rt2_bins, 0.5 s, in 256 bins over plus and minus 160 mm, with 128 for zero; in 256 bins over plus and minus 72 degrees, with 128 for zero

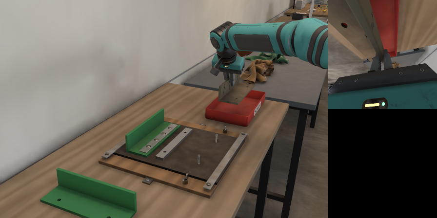R 643 -490 976, 5 -49 -87, 99 11 0, 9. Camera 149 714 1402, 51 -76 -39, -83 -56 1

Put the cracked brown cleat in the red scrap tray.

0 131 102 103 128 128 128 255
